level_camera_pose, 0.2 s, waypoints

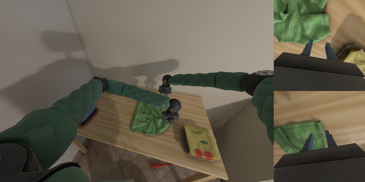R 260 678 679, 0 100 -1, 96 0 -26, 40. L 230 677 392, -1 100 0, 100 1 0, 42. Base. Camera 1555, 0 66 75, 100 0 0
R565670420500600499596500474040 L558669348499600500600501500042 B500500500

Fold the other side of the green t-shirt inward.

R565671419 L558671348
